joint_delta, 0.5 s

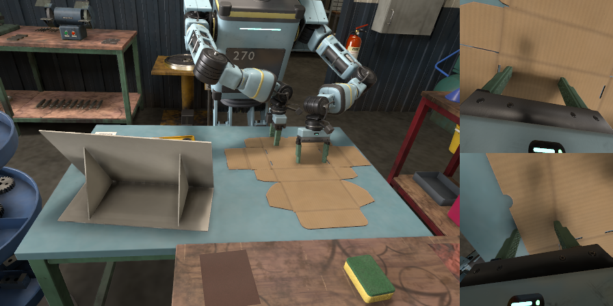R joints 96 1 -112 100 71 -72 19, 330 54 19, 5 0 -100, 100 -7 5, 69. L joints 73 35 -79 101 45 -77 63, 500 150 17, 31 -2 -95, -6 -100 0, 94. Torso joints 470. Base. Camera 1366 -362 627, -83 18 -53, 18 98 6

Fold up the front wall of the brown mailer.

R552516535503545478470497 L489495490475501521484501 T499 B500500500
